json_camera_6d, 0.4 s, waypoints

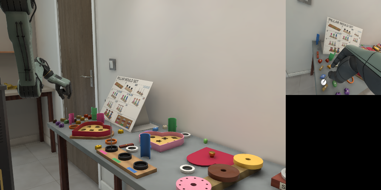R -493 11 1692, 5 90 43, 100 -5 -2, 5, tips 19 38 148, 21 73 150, 8 52 89, -13 49 79. Base. Camera 1262, -1 -98 -17
{"arm": {"position": [-0.493, 0.011, 1.692], "rotation": [0.000, -0.426, 0.905, 0.999, -0.048, -0.023], "gripper": 0.005, "thumb": [0.019, 0.038, 0.148], "index": [0.021, 0.073, 0.150], "middle": [0.008, 0.052, 0.089], "ring": [-0.013, 0.049, 0.079]}, "base": [0.000, 0.000, 0.000]}

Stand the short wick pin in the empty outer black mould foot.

{"arm": {"position": [-0.492, 0.114, 1.710], "rotation": [0.000, -0.426, 0.905, 0.999, -0.048, -0.022], "gripper": 0.006, "thumb": [0.019, 0.038, 0.148], "index": [0.021, 0.073, 0.151], "middle": [0.008, 0.052, 0.089], "ring": [-0.013, 0.049, 0.079]}, "base": [0.000, 0.000, 0.000]}
